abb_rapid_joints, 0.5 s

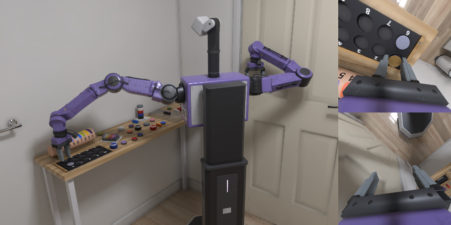R joints 78 95 135 129 -5 -151 102, 321 -368 279, 0 0 -100, 0 100 0, 94. L joints 151 67 -88 57 51 -70 -35, 45 818 41, 0 0 -100, -79 61 0, 35. Torso joints 755. Base. Camera -1455 510 756, 93 -16 -33, -19 -98 -5
T_ROB_R: MoveAbsJ [77.6,95.1,134.7,128.9,-5.0,-150.8,101.6], vmax, fine, tool0;
T_ROB_R: g_MoveTo 94.0;
T_ROB_L: MoveAbsJ [151.2,66.6,-87.7,57.3,50.8,-70.1,-34.5], vmax, fine, tool0;
T_ROB_L: g_MoveTo 35.1;
Set_torso [754.5];
Set_base [0.0,0.0,0.0];

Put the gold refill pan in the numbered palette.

T_ROB_R: MoveAbsJ [77.6,95.1,134.7,128.9,-5.0,-150.7,101.5], vmax, fine, tool0;
T_ROB_L: MoveAbsJ [150.3,68.3,-85.8,56.6,49.7,-68.3,-34.8], vmax, fine, tool0;
T_ROB_L: g_MoveTo 29.2;
